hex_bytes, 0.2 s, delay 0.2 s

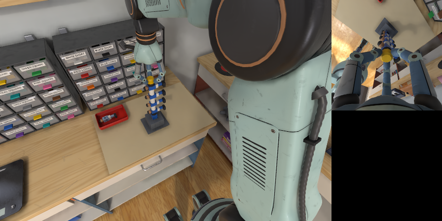R -57 391 461, 0 100 1, 77 0 64, 24, tips 0 -20 146, 17 10 146, -17 10 146. Base. Head -28 52. Camera 693, 0 78 62, 100 0 0

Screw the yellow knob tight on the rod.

8008008007ED7FDD30EF9800800800800800800800800800800800800800800
